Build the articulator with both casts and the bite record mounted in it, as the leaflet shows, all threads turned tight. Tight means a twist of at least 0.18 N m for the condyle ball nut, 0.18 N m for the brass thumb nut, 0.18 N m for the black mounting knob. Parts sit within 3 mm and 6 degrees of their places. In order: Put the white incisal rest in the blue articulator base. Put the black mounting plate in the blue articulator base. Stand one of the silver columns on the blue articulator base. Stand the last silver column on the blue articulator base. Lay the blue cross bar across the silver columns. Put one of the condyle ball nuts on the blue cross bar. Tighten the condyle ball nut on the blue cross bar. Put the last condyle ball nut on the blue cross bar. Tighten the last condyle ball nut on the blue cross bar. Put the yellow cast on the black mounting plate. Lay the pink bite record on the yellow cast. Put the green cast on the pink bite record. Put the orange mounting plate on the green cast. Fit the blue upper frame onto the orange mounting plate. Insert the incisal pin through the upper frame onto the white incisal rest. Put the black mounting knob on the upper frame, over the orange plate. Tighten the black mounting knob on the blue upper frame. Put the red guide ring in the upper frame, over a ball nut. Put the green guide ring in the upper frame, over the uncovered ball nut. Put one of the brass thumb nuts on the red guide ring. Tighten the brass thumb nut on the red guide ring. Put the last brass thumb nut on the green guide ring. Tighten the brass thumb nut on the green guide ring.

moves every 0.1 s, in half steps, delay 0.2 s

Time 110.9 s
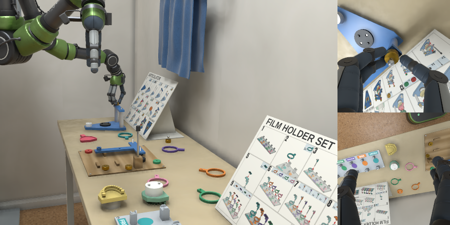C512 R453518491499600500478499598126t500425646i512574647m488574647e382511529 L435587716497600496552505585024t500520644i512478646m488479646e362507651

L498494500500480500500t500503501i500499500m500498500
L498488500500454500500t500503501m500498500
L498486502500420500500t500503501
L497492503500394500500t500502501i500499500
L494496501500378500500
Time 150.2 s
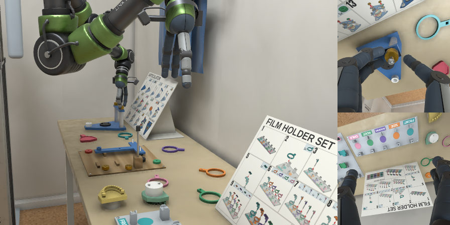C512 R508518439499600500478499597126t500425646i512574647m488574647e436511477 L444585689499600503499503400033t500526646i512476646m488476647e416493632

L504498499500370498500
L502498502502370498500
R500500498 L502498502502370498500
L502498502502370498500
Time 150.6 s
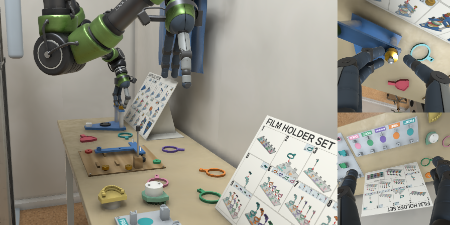C512 R508518439499600500478500597126t500425646i512574647m488574647e436511477 L445585689497600501572503430033t500526646i512476646m488476647e409499625

L500498502503370497500
L498498502504372499500
L497498503504372499500
L497500503504380499500
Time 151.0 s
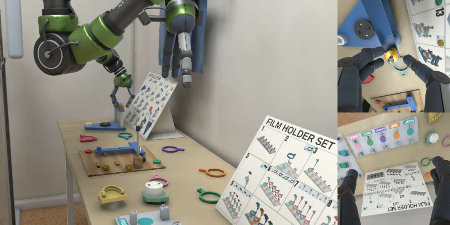C512 R508518439499600500478500597126t500425646i512574647m488574647e436511477 L445585690497600499600503503033t500526646i512476646m488476647e404505612

L497504503504396499500
L497506503504426499500
L498504500
L500500500504486499500
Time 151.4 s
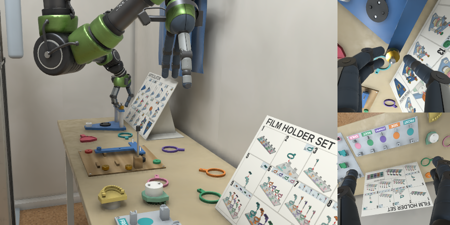C512 R508518439499600500478499597126t500425646i512574647m488574647e436511477 L445585690498600497574503567033t500526646i512476646m488476647e402508602

L500500498
hold
L498500498500500500500
Lt500495500i500505500m500505500
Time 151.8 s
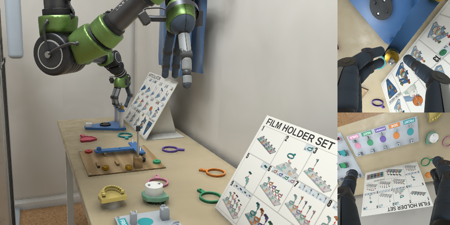C512 R508518439499600500478499597126t500425646i512574647m488574647e436511477 L445586690499600499566502575033t500526646i512476646m488476647e402509600

L498498498
Lt500495500m500505500
Lt500495500i500504500m500504500
Lt500494498i500505499m500505499
Lt500486494i500511496m500511496
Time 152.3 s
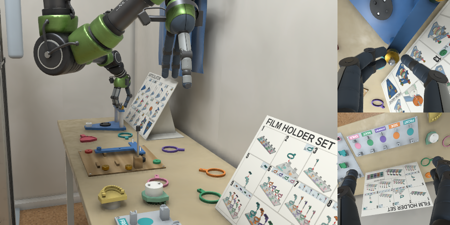C512 R508518439499600500478499597126t500425646i512574647m488574647e436511477 L445586690499600499566502575024t500521646i512480647m488480647e402509600

hold
Li500511497m500510497
L500498498500522500500t500488496i500511497m500510497
L502502498500558500500t500487495i500512496m500511496
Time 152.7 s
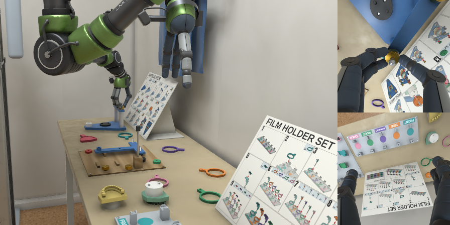C512 R508518439499600500478499597126t500425646i512574647m488574647e436511477 L445586690499600499566502575017t500517644i512482646m488483646e402509600

L502504498500594500500i500511496
L503504495500616500500t500490496i500509497m500508497
L503502495500626498500t500489496i500510497m500509497
L501502494498630498500t500487495i500512496m500510496
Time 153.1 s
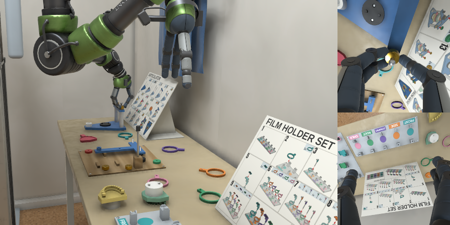C512 R508518439499600500478499597126t500425646i512574647m488574647e436511477 L445586690497600499589503545016t500517644i512483646m488484646e403508603

L501502494498632498500t500486495i500513495m500512496
L499502494498632498500
L496502493498632498500t500487495
L496502493498632498500
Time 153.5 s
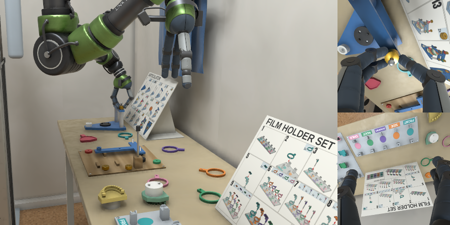C512 R508518439499600500478499597126t500425646i512574647m488574647e436511477 L445586689497600502594503467016t500516644i512482646m488483646e405504614

L496502493496632501500
L495500495496632501500
L495500495497632503500
L493500495498632502500
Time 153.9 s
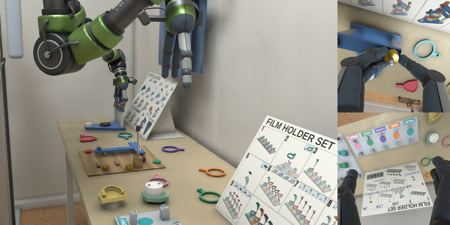C512 R508518439499600500478499597126t500425646i512574647m488574647e436511477 L444586689499600503541503409016t500516644i512482646m488483646e410497627

L493500495498632502500
L493500497498632502500
L493500497498632502500
L494502499500632502500
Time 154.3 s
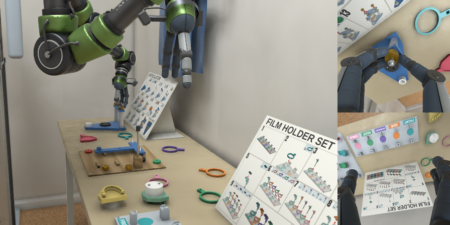C512 R508518439499600500478500597126t500425646i512574647m488574647e436511477 L444586689502600502462503407016t500516644i512482646m488483646e417491634

L494502499500632502500
L496502501500632502500
L496502501501632504500
L497502503503632503500
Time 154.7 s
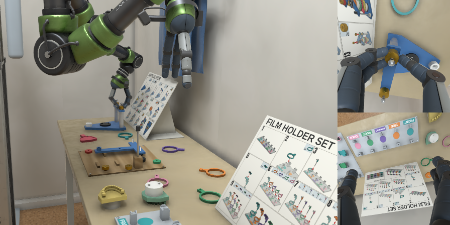C512 R508518439499600500478500597126t500425646i512574647m488574647e436511477 L443586690503600500407503464016t500516644i512482646m488483646e420494628

L498502502502632502500
L498502502502632502500
L498502502502632502500
L500502502504632499500
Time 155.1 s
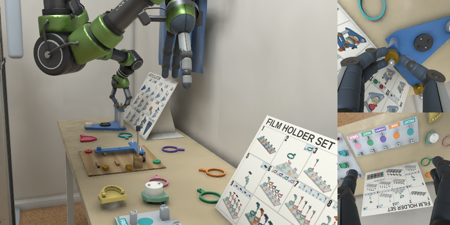C512 R508518439499600500478499597126t500425646i512574647m488574647e436511477 L443586690503600498410503543016t500516644i512482646m488483646e416501616

L500502500504630499500
L502502498504626499500
L502502498504616499500
L500500498504580499500
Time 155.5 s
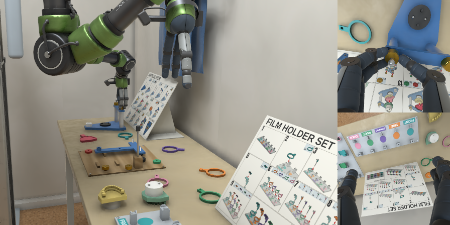C512 R508518439499600500478499597126t500425646i512574647m488574647e436511477 L444586691501600497468503595016t500516644i512482646m488483646e408507605

L498500498504540499500
hold
hold
hold
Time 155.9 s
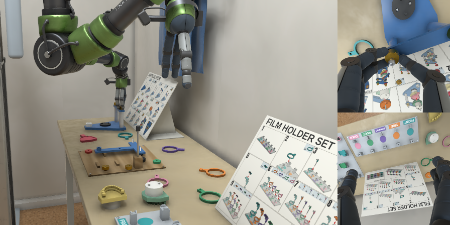C512 R508518439499600500478499597126t500425646i512574647m488574647e436511477 L444586691499600498512502599016t500516644i512483646m488484646e404508600

Lt500490497i500510497m500509497
Lt500496499i500504499m500504499
L498500498t500501500i500499500m500499500
Lt500502500i500498500m500498500
Lt500503500i500497500m500497500
Lt500503500i500496500m500496500
Lt500503500
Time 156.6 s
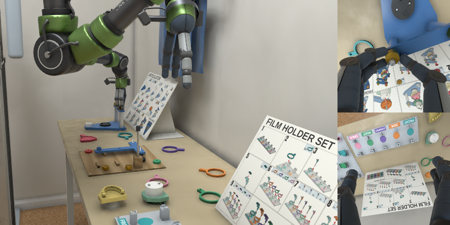C512 R508518439499600500478499597126t500425646i512574647m488574647e436511477 L444586690500600499513502599021t500519645i512481646m488482646e404509599

Lt500503500m500496500
Lt500503500i500498500
hold
L500498498500498500500t500502501
L498494500500478500500
L496488501500450498500m500499500
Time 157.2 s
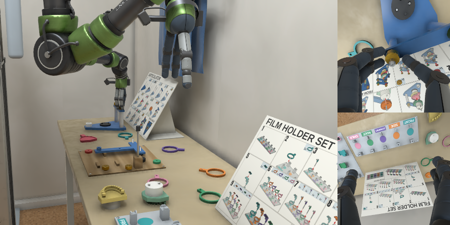C512 R508518439499600500478499597126t500425646i512574647m488574647e436511477 L444586690500600499513502599030t500524645i512477646m488477646e404509599

L494488501500416498500
L494492501500390500500i500499501
L496496501500376502500
L496498499500372502500
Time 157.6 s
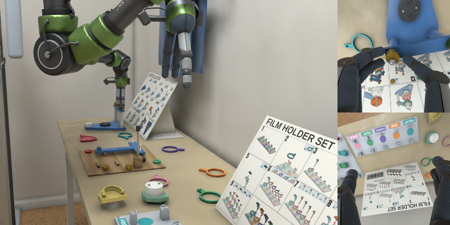C512 R508518439499600500478499597126t500425646i512574647m488574647e436511477 L444585690501600498486502599032t500525646i512476646m488476646e405508601

L495498497500370502500
L495496495500370502500
L495496495498370500500
L497496495498372500500
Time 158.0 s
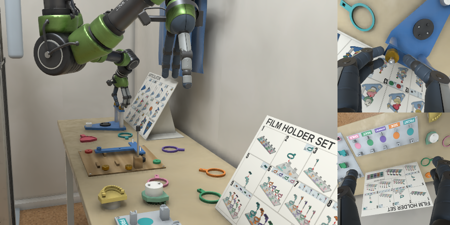C512 R508518439499600500478499597126t500425646i512574647m488574647e436511477 L443585690502600499421502561033t500525646i512475647m488476646e412505609

L497498495498372500500
L498498492498372500500
L500498492498370500500
L501496494498370498500
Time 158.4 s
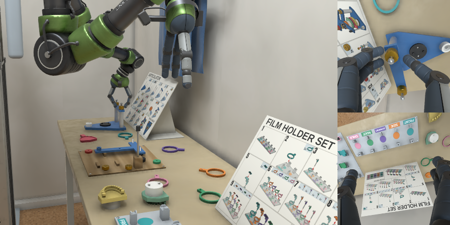C512 R508518439499600500478499597126t500425646i512574647m488574647e436511477 L443585690503600502401503486033t500525646i512475647m488475646e418498622

L503496493498370498500
L503498493498370498500
L503498495498370498500
L503498497500372498500
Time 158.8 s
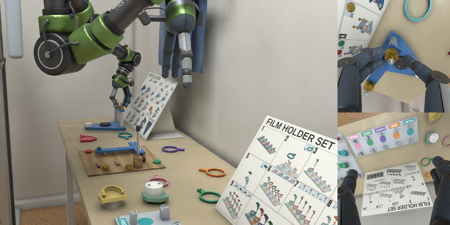C512 R508518439499600500478499597126t500425646i512574647m488574647e436511477 L444585689501600503442503419033t500525646i512475647m488475646e419492631

L504498499499372496500
L503498497499370496500
L504498499500370498500
L502498500502370498500
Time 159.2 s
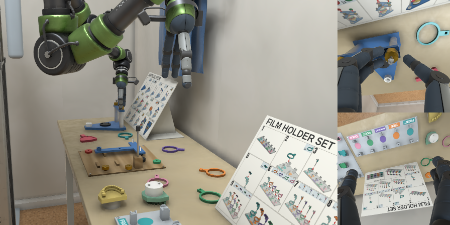C512 R508518439499600500478499597126t500425646i512574647m488574647e436511477 L444585689498600503517503402033t500525646i512475647m488475646e414494631

L502498502502370498500
L502498502502370498500
L501498504502370498500
L499498504503370497500
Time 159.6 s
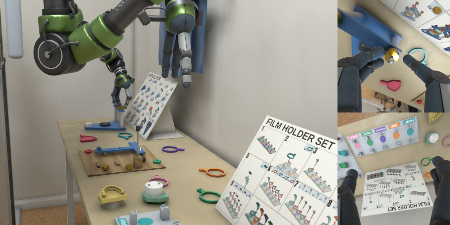C512 R508518439499600500478500597126t500425646i512574647m488574647e436511477 L445585689497600501583503444033t500525646i512475647m488475646e407501621

L497498505504372499500
L497498503504374499500
L496502501504388499500
L498506500504406499500
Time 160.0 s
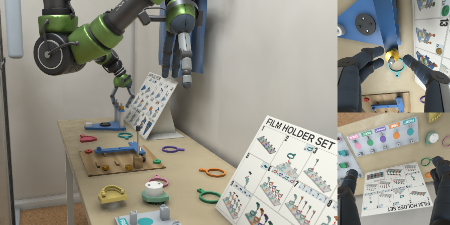C512 R508518439499600500478500597126t500425646i512574647m488574647e436511477 L445585690497600498598503521033t500525646i512475647m488475646e403506608

L498506500504440499500
hold
hold
hold
